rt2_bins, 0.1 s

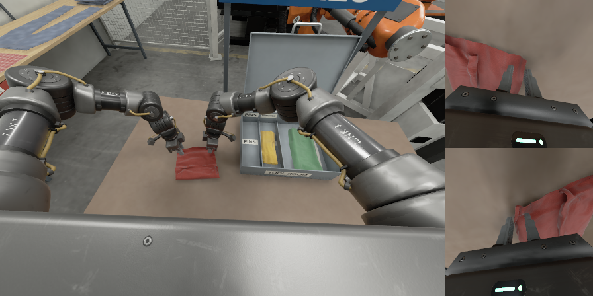R 517 78 847, -1 18 -98, -100 -3 0, 25. L 503 221 847, 2 -13 -99, 98 19 0, 24. Base. Head 2 58. Camera 119 3 1491, 53 2 -85, 4 -100 0

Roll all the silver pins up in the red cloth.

0 128 128 126 127 128 125 205 127 128 126 128 128 130 205 128 128 128 128 128
